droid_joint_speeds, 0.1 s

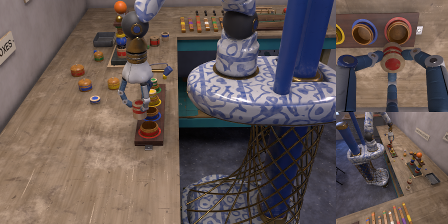R joints -56 23 -30 125 19 35 -47, 382 183 957, 2 0 -100, 51 86 1, 36, tips 0 -24 144, 23 13 145, -23 14 145. Torso joints 591. Base. Camera 258 1081 1517, 3 -83 -55, -100 -3 -2

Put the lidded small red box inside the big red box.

[-0.12, 0.04, 0.10, 0.13, 0.06, -0.17, 0.14, 0.85, 0.000, 0.000, 0.000, 0.000, 0.000, 0.000, 0.000, 0.000, 0.000, 0.000, 0.000, 0.000, 0.00]
